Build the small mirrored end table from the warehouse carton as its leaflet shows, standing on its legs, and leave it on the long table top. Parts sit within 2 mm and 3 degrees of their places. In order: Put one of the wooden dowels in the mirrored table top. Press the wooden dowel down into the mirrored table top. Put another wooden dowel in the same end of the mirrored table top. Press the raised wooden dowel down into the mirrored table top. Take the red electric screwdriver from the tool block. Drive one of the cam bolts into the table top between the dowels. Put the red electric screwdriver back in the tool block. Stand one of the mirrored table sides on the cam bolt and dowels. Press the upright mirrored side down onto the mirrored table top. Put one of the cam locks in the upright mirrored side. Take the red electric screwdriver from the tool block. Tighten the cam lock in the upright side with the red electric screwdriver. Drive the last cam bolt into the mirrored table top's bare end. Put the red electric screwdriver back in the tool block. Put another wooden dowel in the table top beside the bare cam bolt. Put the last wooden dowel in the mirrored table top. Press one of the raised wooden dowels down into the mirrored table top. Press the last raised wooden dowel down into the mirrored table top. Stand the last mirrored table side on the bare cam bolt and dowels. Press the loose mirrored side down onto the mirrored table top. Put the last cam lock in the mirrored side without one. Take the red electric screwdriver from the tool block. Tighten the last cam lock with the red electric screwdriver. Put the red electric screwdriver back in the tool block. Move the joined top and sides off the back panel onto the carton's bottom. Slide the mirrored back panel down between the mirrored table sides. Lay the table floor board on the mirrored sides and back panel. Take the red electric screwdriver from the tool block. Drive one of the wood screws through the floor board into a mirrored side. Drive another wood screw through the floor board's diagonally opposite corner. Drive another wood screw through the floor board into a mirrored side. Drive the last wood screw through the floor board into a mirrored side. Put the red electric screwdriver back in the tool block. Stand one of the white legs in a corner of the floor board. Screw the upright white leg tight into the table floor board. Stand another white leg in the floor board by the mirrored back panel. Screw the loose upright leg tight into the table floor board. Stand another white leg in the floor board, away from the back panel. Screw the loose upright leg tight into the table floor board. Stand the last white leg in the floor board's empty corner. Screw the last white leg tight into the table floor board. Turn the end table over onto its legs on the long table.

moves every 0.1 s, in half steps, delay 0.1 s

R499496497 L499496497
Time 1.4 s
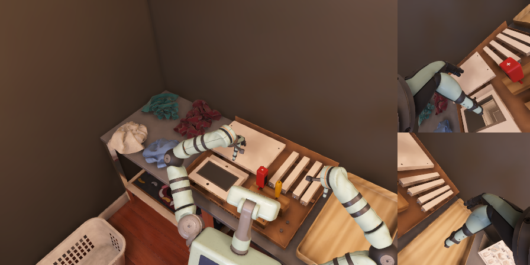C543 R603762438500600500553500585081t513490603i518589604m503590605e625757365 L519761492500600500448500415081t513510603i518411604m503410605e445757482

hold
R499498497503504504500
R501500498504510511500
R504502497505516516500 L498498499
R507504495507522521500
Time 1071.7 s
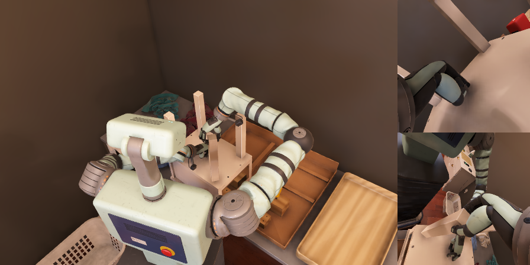C543 R490719470500600501403500476028t513514604i516555605m504555605e561680425 L485781507533591526430542443000t518463568i514457605m505463562e383742467

Li500497500
Li500497500
Li500497500
Li499497500
Li499497500
Li499497500
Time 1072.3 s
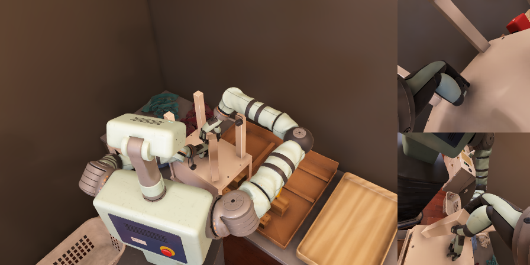C543 R490719470500600501403500476028t513514605i516554606m504554605e561680425 L485781507533591526430542443000t518463568i514457605m505463562e383742467

R502498501500528500500 Li500497500
R501498503500570500500 Li500497500
R504498502500596500500e536452446 Li500497500
R503498499499604502500 Li499497500
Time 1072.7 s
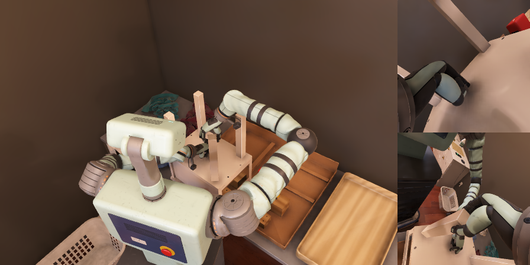C543 R490719470501600500400501501028t513514605i516554606m504554605e564678421 L485781508533591526430542443000t518463568i514457605m505463562e383742467

R503498499501604503500 Li499497500
R502498501502602501500 Li500498500
R500498500500602500500 Li500498500
R500498500500604500500 Li500498500
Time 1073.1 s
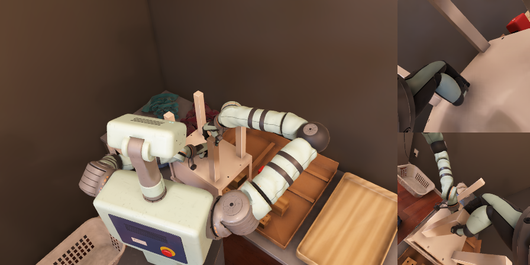C543 R490719470501600500430500571028t513513605i516554606m504554605e565661412 L485781507533591526430542443000t518463568i514457605m505463562e382743467

R501498503502604501500 Li500498500
R501498503502604501500 Li500498500
R501498503501604498500 Li500498500
R503498504501604498500 Li499498500
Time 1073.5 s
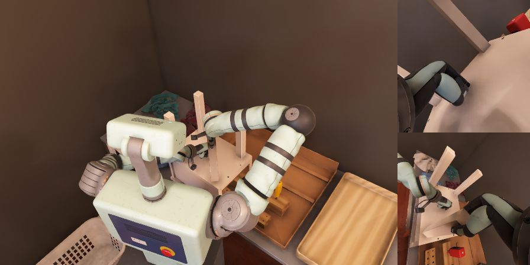C543 R490719469499600500500500600028t513513605i516554606m504554605e552646415 L485781507533591526430542443000t518463568i514457605m505463562e383743467

R501498503501604498500 Li499498500
R502498501499606497500 Li500498500
R502498501499604497500 Li500498500
R502496501499604497500 Li500498500
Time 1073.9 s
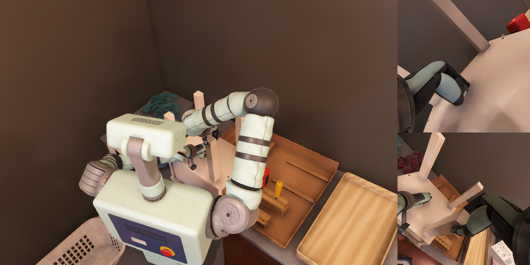C543 R490719470499600500571501570028t513513605i516554606m504554605e526634419 L485781507533591526430542443000t518463568i514457605m505463562e383743467

R502496501501576498500 Li500499500
R502498501500534500500 Li500499499
hold
R504496500500502500500 Li499499499
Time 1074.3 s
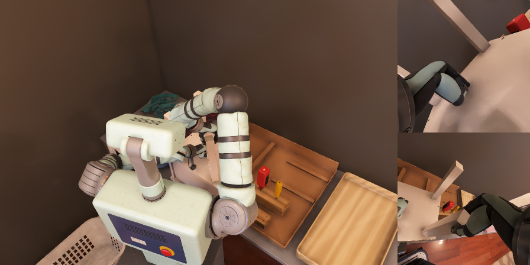C543 R490719470500600501597500524028t513513605i516554606m504554605e509632420 L485781507533591526430542443000t518463568i514457606m505463562e383743467

Rt501529492m500490497
Li500499499
hold
R502498501
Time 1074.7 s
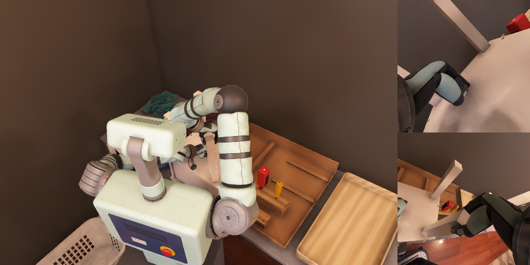C543 R490719470500600501597500523028t513514605i516554606m503554606e509632420 L485781508533591526430542443000t518463568i514457605m505463562e383743467

Rt501528492m500491496
Rt500514498i501491498m500495499
Rt500499500i500501500m501500500
Rm501501500
Rt500499500i499501500m500502500
Rt500499500i499502500m500502500 Li500499499
Rt500497500i500503500m500503500 Li500499499
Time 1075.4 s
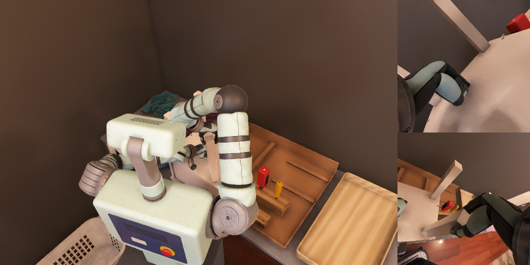C543 R490719470500600501597500523033t512511605i515557606m503557606e509632420 L485781508533591526430542443000t518463568i514457605m505463562e383743467

Rt500494499i501512499m500511499 Li500499499
Rt500491500i502517499m500515499 Li500499499
Rt500490500i502516499m500516499 Li500499499
Rt500495500i501509500 Li500499499
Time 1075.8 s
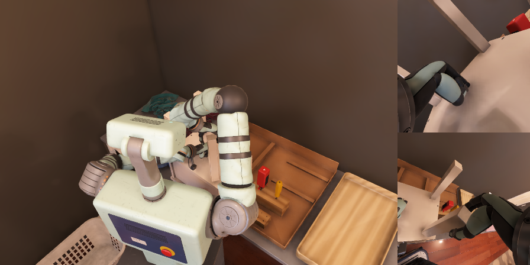C543 R490719470500600501597500523053t512504604i516570605m503569605e509632420 L485781507533591526430542443000t518463568i514457605m505463562e383743467

Rt501500500i501503500 Li500499499
Rt500502500 Li500499499
Li500499499
Li500499499
Li500499499
Li500499499
